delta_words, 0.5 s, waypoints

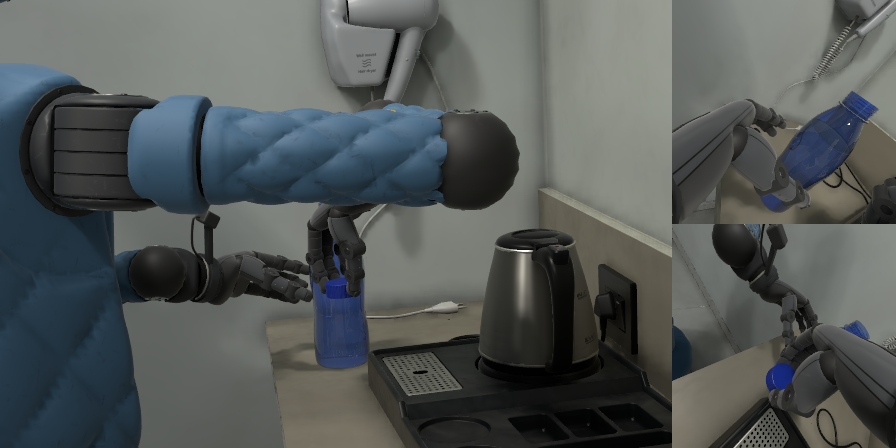R -16 332 1355, 5 100 -2, -55 5 83, 34, tips 16 22 123, 26 72 125, 6 74 124, -14 67 121. L -74 365 1487, 92 37 6, 7 0 -100, 91, tips 17 7 123, 29 -101 125, 6 -100 125, -17 -100 121. Camera 483, -1 19 98, 100 7 0

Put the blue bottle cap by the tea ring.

R left 24 down 81 near 61 tipaway 1 cw 11 tipleft 3 close 15t505533488i498480494m500488496r500499500 L left 101 up 4 near 10 tipaway 0 open 1t500499500i500500500m500500500r500500500
